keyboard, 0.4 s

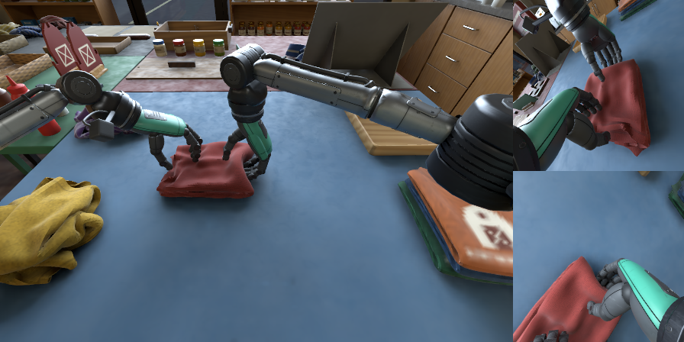R -45 346 374, -57 82 1, 82 57 -1, 39, tips 15 19 124, 21 72 125, 4 74 125, -13 73 121, -27 77 110. L -176 344 374, 5 100 2, -89 5 -46, 45, tips 15 -17 125, 21 -77 126, 4 -77 125, -12 -78 122, -27 -79 109. Base. Head 0 30. Camera 378, 0 71 70, 100 0 0

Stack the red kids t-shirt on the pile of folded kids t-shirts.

R> d5 f4 x16 thumb 0 6 0 index 0 -6 0 middle 0 -6 0 ring 0 -5 0 little 0 -6 0 L> x1
